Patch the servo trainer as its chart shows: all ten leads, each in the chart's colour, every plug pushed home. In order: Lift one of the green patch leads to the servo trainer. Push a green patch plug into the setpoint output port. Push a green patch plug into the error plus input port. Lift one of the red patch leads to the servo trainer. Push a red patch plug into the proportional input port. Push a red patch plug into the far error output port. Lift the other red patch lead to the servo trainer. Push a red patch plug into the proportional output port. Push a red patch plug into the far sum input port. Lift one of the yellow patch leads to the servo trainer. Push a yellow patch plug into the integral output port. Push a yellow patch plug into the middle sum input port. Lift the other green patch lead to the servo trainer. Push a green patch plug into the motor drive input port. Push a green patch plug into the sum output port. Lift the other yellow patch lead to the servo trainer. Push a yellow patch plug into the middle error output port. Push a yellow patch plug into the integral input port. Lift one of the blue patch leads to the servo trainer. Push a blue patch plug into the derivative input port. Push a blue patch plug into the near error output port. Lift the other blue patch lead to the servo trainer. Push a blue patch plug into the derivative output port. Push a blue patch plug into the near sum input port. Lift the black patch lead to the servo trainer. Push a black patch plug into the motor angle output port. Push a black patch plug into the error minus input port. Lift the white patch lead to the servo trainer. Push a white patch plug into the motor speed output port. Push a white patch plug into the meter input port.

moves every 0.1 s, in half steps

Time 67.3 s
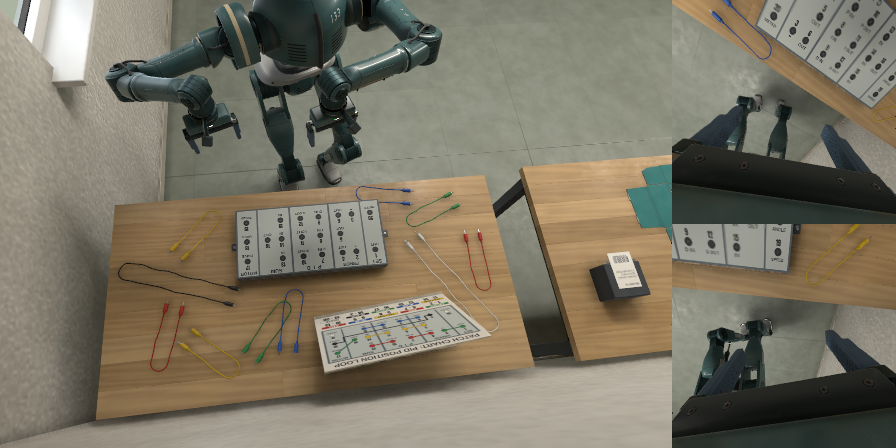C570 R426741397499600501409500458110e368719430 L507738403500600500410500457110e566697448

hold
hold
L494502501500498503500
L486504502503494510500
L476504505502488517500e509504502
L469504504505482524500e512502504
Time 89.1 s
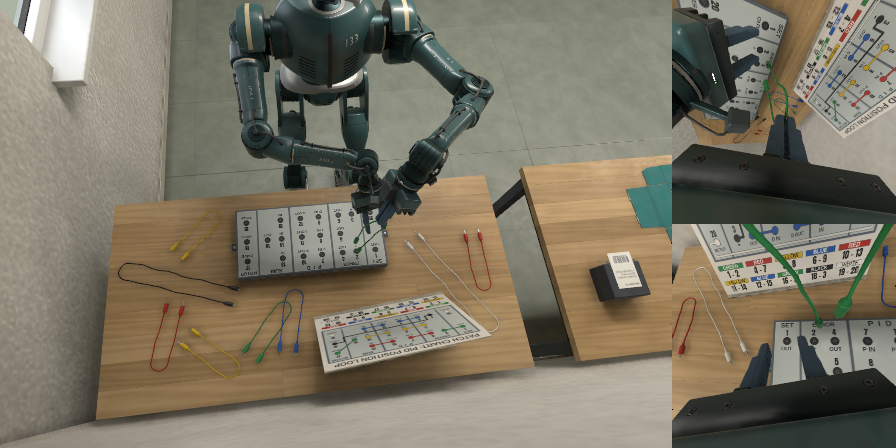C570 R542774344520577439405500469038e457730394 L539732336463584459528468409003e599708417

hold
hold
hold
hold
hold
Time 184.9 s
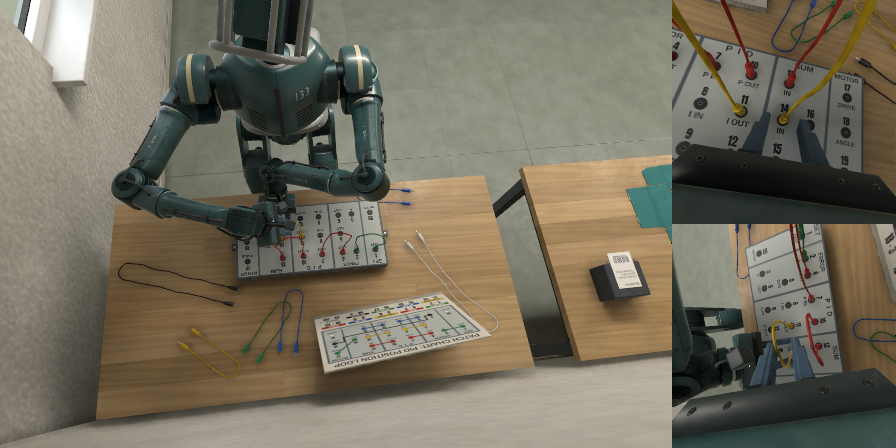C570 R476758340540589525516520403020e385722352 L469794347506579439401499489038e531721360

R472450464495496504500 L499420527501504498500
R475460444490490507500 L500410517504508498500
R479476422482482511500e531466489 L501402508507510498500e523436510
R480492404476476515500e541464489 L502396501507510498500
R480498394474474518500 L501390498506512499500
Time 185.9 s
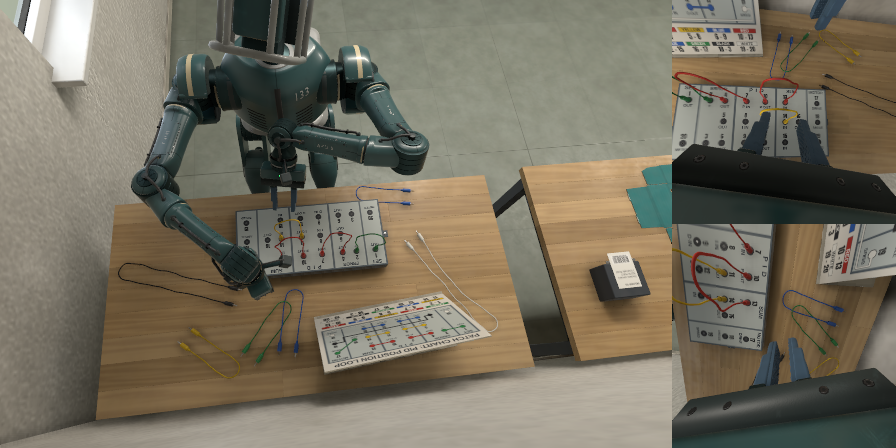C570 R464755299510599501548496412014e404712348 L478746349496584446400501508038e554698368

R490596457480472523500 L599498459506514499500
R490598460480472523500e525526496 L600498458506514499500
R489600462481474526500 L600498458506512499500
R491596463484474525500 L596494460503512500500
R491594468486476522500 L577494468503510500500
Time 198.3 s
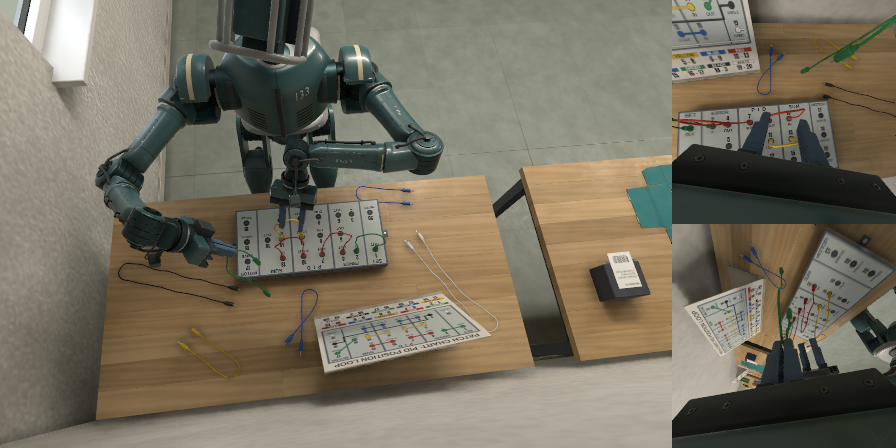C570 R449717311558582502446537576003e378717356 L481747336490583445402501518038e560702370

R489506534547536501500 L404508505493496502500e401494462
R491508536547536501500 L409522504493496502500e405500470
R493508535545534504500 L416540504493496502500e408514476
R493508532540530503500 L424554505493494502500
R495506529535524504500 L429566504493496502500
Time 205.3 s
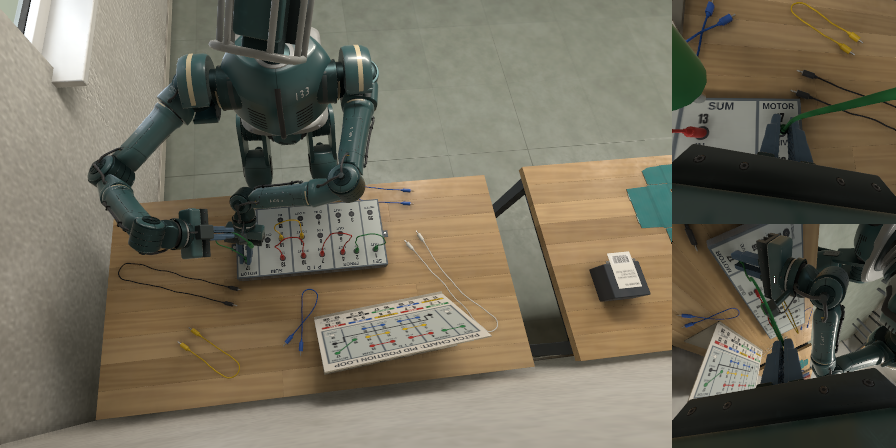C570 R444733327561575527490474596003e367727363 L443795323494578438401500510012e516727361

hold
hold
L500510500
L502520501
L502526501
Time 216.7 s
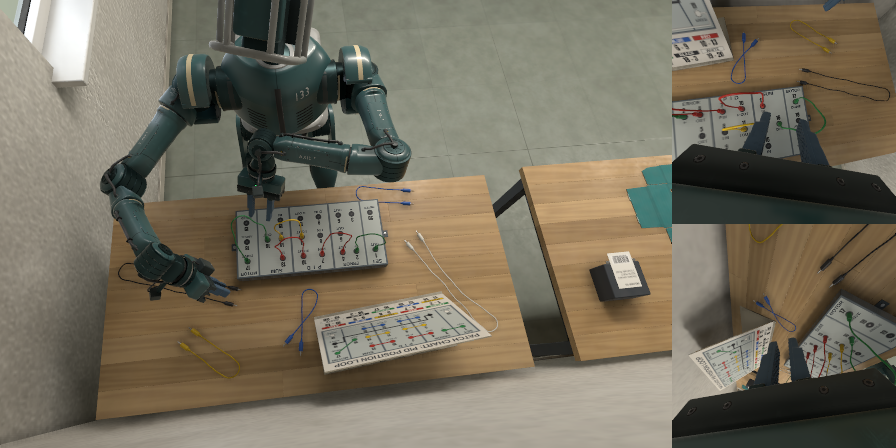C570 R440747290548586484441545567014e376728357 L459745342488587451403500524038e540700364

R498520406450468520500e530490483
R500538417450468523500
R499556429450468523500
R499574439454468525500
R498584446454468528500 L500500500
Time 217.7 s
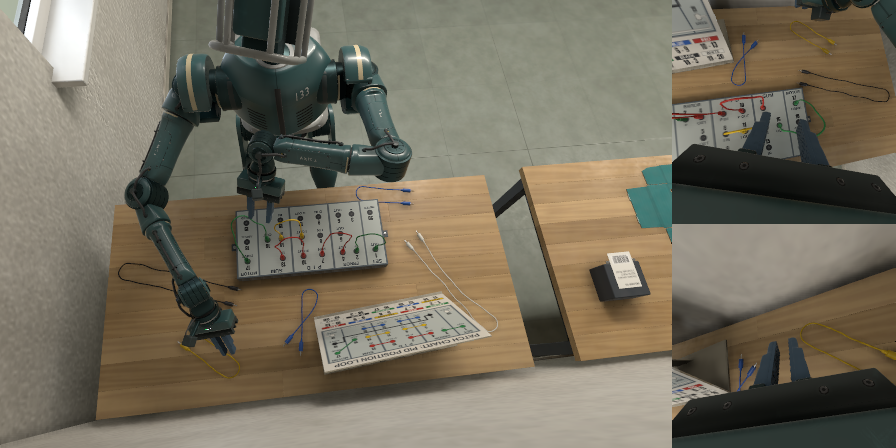C570 R439778257529574439404526486014e385740355 L459744341488587452403500524038e541700364

R499584462468480529500
R501582476477486520500
R501576486485492514500
R499560494
R500542500
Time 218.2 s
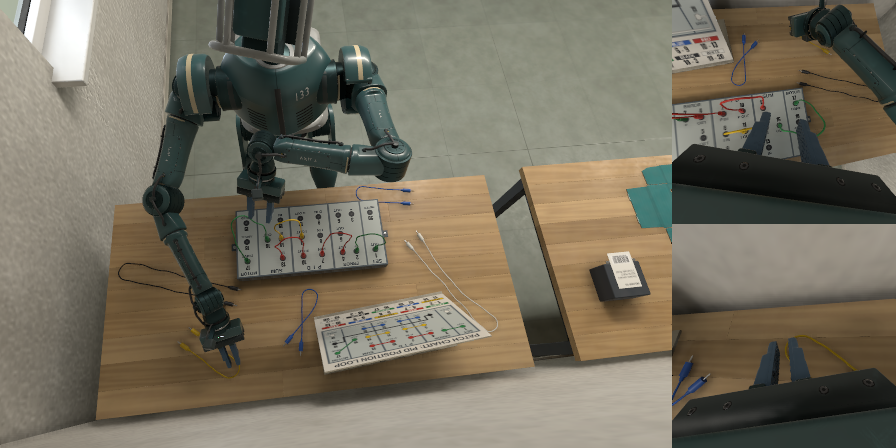C570 R438800249524564427405500470014e393748356 L460744341488587451403500524038e541700364

R500522500500500500500
R502508501
hold
hold
R500502500
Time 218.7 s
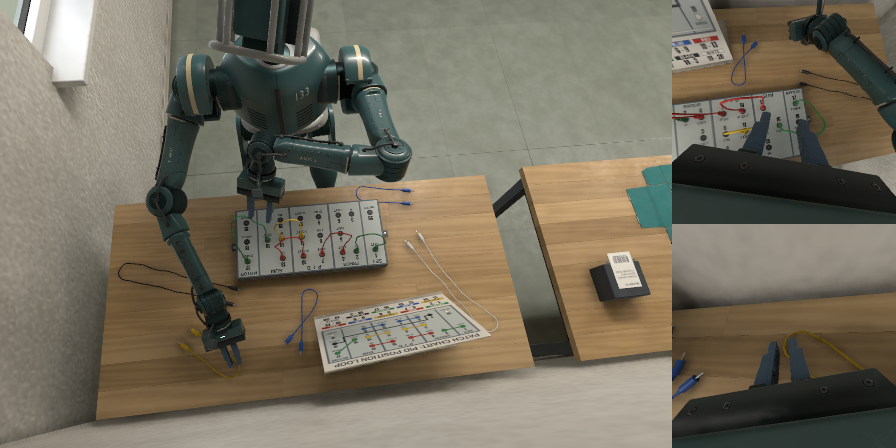C570 R438802250524564427405500470014e394750356 L459744341488587452403500524038e541700364

R500506500
R500508500
R499510502
R499510502
R499510502
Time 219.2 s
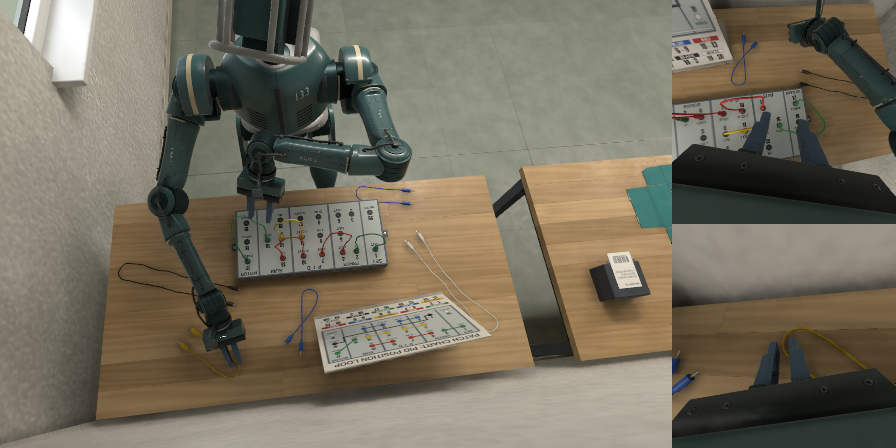C570 R438805250523564427405500470014e395751356 L459744341488587452403500524038e541700364

R500510500
R500510500
R500510500
R500510500
R500510500
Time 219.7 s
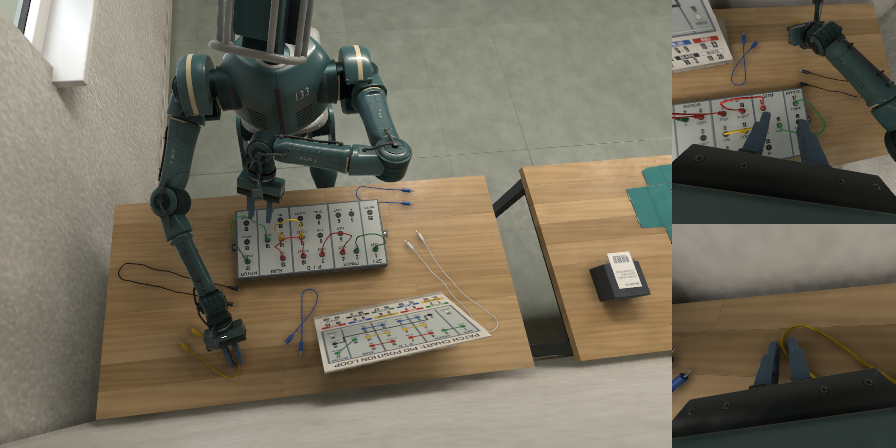C570 R438807250523564427405500470014e396752356 L460744341488587452403500524038e541700364

R500510500
R500510500
R502510501
R500500500
hold
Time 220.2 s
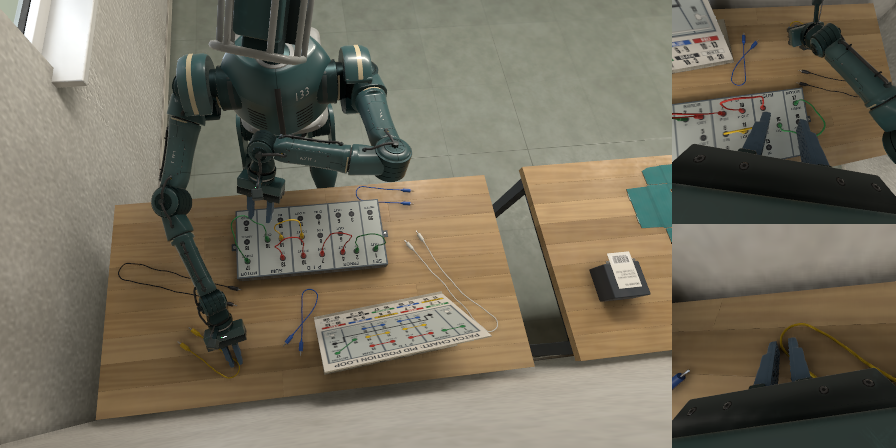C570 R438808250523564427405500470014e396752356 L459744342488587451403500524038e541700364

R500500500500500500500
hold
hold
hold
R500500500500500500492
hold
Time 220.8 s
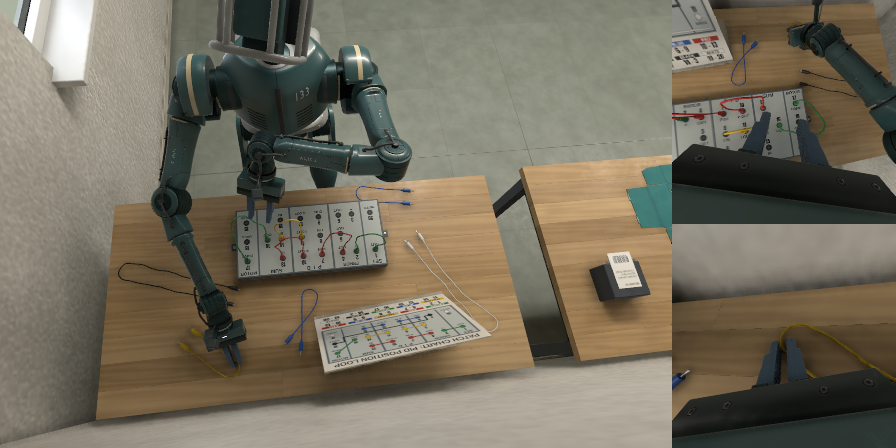C570 R438808250523564427405500470010e396752356 L460744341488587452403500524038e541700364

hold
R502500501500500500497
hold
R500500500500500500505
hold
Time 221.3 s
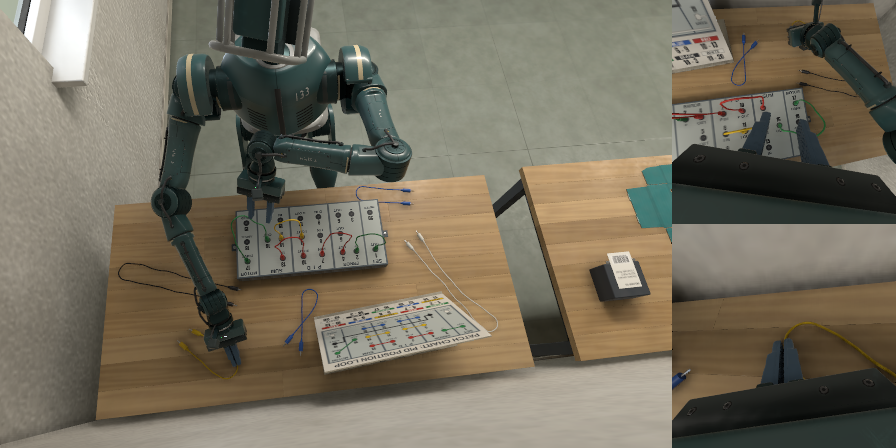C570 R438808250523564427405500470003e396752356 L460744341488587452403500524038e541700364

hold
hold
hold
hold
R500490503502498501500
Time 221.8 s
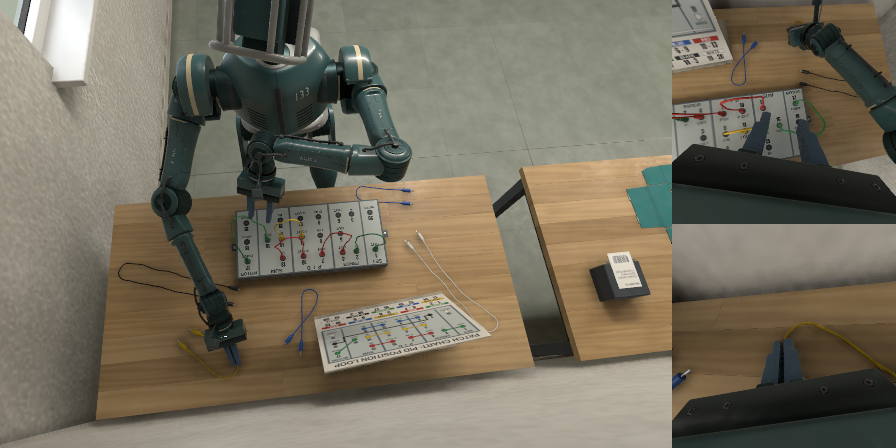C570 R438808250523564427405500470003e396752356 L460744341488587452403500524038e541700364

R504478505503496502500
R506464509504492505500
R509454512507488508500
R510440513508484509500
R514430515510482507500
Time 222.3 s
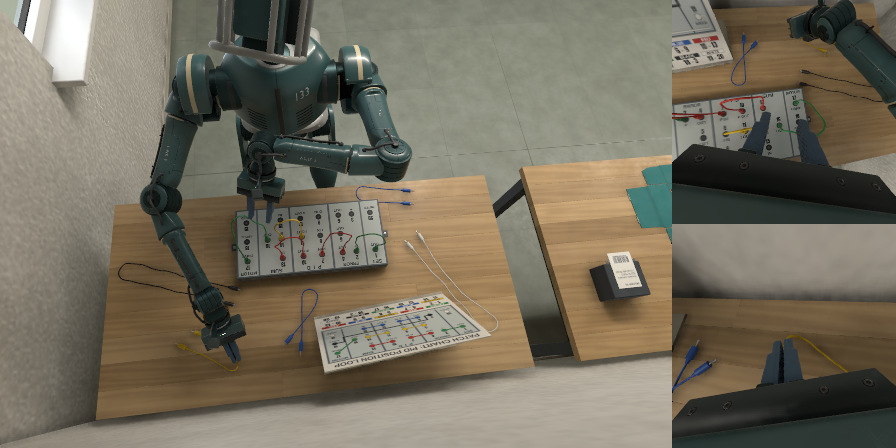C570 R440796253527569433409496460003e391747355 L460744341488587452403500524038e541700364

R514416518511478508500
R516406522512474511500
R521404526512474511500e492442487
R524404528513472510500
R527408533514472508500
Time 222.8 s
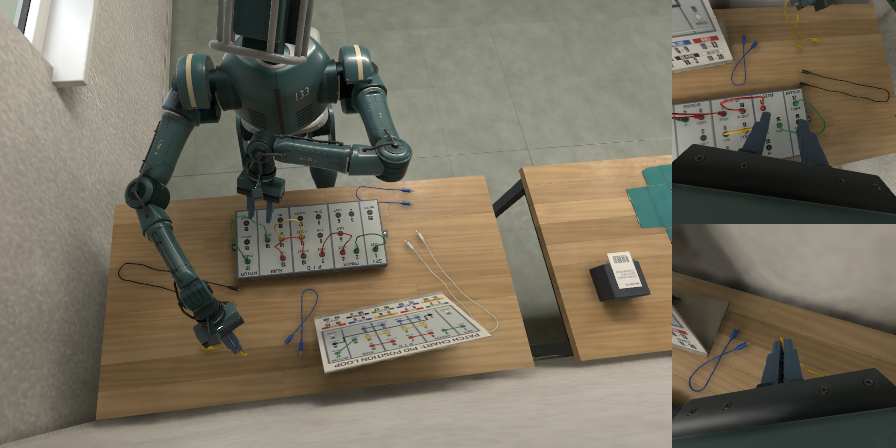C570 R446771259534578448421494439003e388733353 L460744341488587452403500524038e541700364

R531412539512472507500
R537416543511472506500
R541420549511470506500
R546424555509470504500
R548428559509470504500
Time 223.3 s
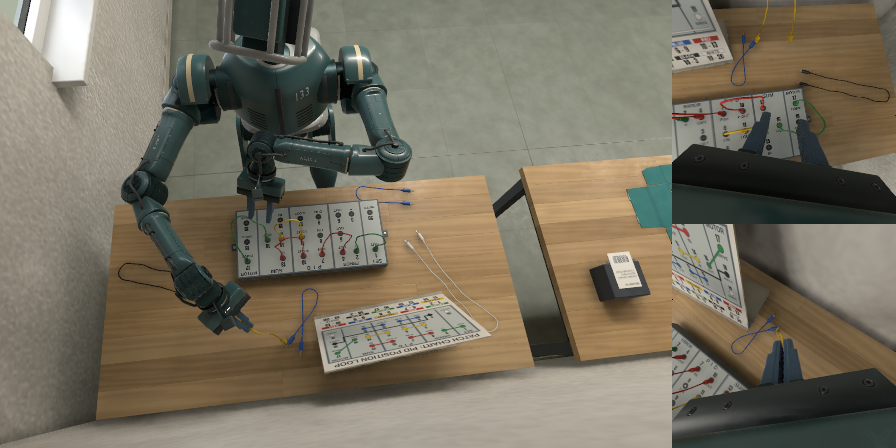C570 R456751271541584464439497421003e391723350 L460744341488587452403500524038e541700364

R550428560509470502500
R553430563508470499500e518460496
R553430563508470499500e522458497
R553428563508470499500e530462497
R553430563508470499500e534468498
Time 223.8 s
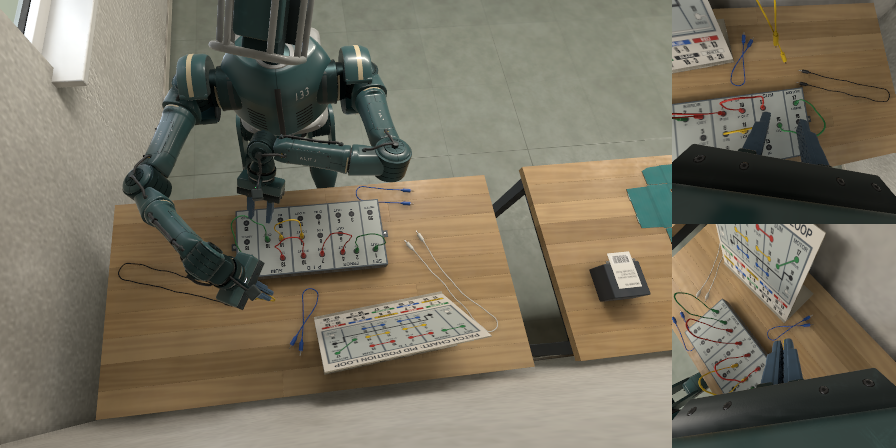C570 R471729289549586485466503406003e397713349 L460744341488587452403500524038e541700364

R553428563508470496500
R553428563506470495500
R553428563505472494500
R553428563506470492500
R552428564506470492500
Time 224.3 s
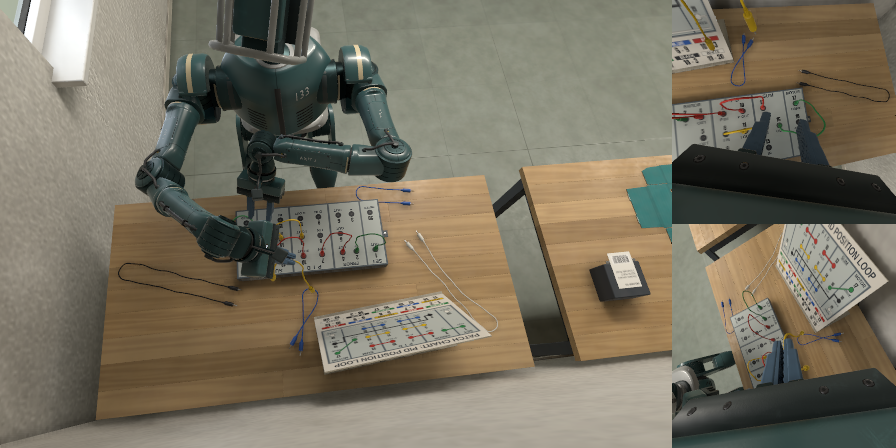C570 R486710306555583504493510401003e408704349 L459744341488587452403500524038e541700364

R553428563506472489500
R551428561504472488500
R546436555503474490500
R541444549503478490500
R534452541504482491500
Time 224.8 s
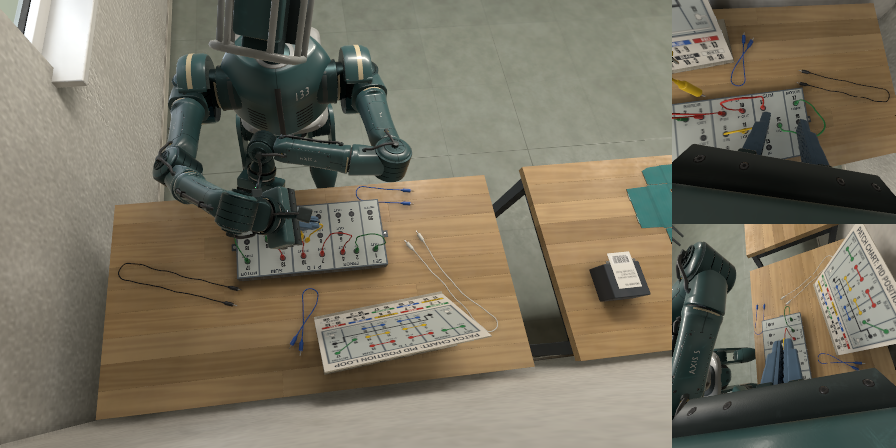C570 R497694320560578519516512402003e420696352 L460744341488587452403500524038e541700364

R527460533503486492500
R521472526502490494500
R515480516501492496500
R508490509500496497500
hold
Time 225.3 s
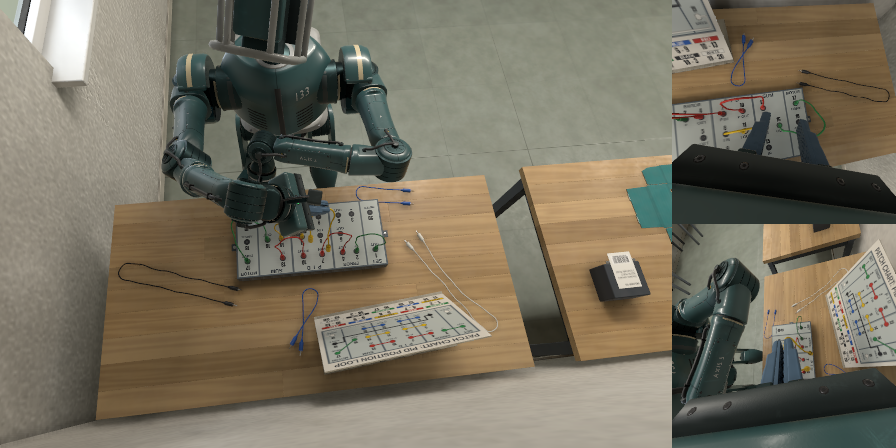C570 R503687327561575526525512404003e426692354 L460744341488587452403500524038e541700364

hold
R498500499
hold
hold
B495503500
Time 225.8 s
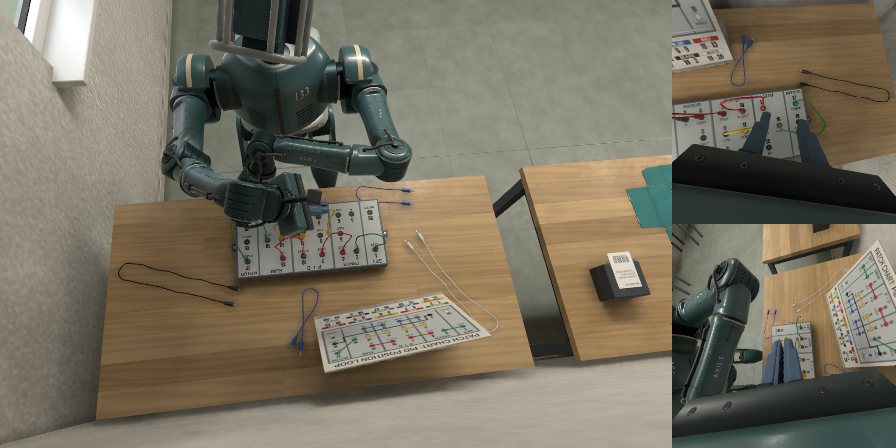C570 R502687327562574526525512404003e426692354 L460744341488587452403500524038e541700364

B483510500
B469518500
B460523501
B459524501
B465520500
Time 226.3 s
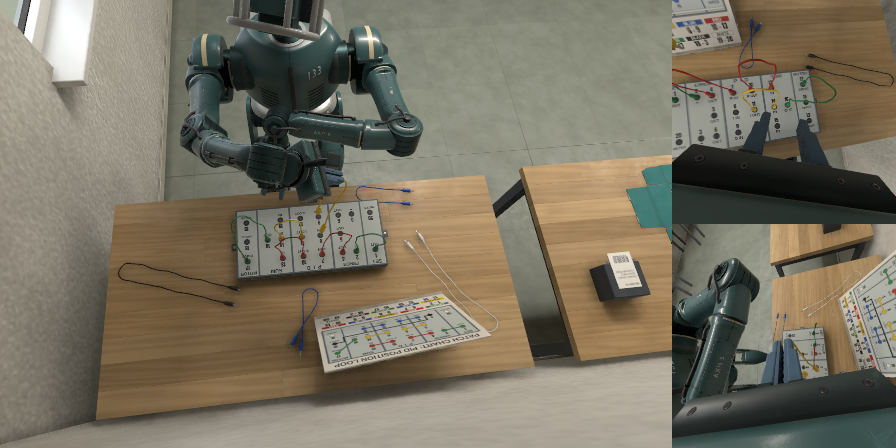C570 R511687346561575526525512404003e433692370 L468744360488587451403500524038e548700380

B477513500
hold
hold
hold
hold
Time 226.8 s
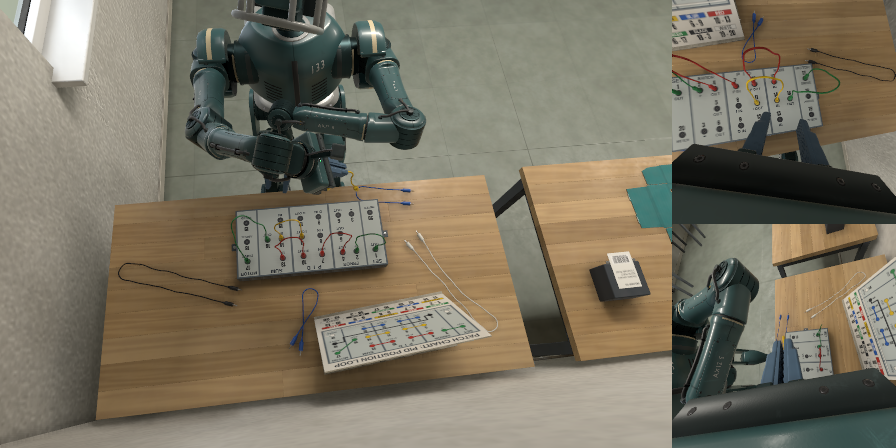C570 R512687349562574526525513404003e436692376 L470744364488587452403500524038e551700386

hold
hold
hold
hold
hold
